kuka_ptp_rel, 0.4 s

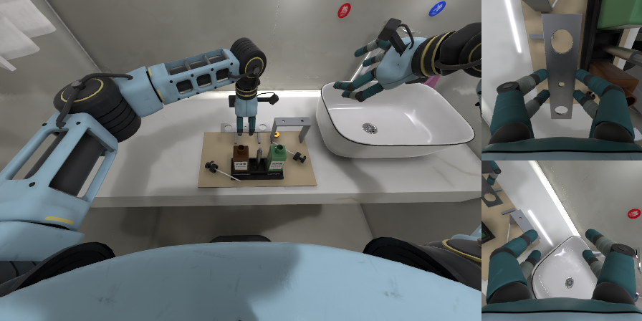R joints 27 66 3 128 -108 81 -115, 501 -288 328, 73 24 -64, 65 -53 54, 69, tips 19 -43 131, 19 42 132, -19 42 132, -19 -43 132. L joints 87 8 -87 74 -94 91 -114, 500 -23 144, 1 0 -100, -100 0 -1, 37, tips 19 26 130, 19 -27 131, -19 -27 131, -19 26 131. Torso joints 630. Camera 121 -3 563, 50 -1 -86, -2 -100 0

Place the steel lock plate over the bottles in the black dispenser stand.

R: PTP_REL {A1 0.00, A2 -0.01, A3 -0.03, A4 -0.09, A5 0.00, A6 -0.03, A7 -0.07}
R: GRIP(69.3)
L: PTP_REL {A1 3.52, A2 2.50, A3 3.92, A4 16.61, A5 4.93, A6 4.88, A7 14.55}
L: GRIP(22.5)
